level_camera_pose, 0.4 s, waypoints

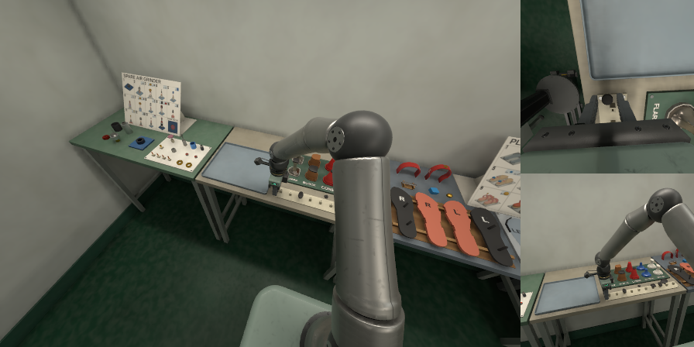R 71 678 505, 0 100 -1, 30 1 95, 34. Base. Camera 706, 0 75 66, 100 0 0
R518670376500600499530501595034 B500500500

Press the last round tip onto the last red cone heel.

R518669376500600500531500595000
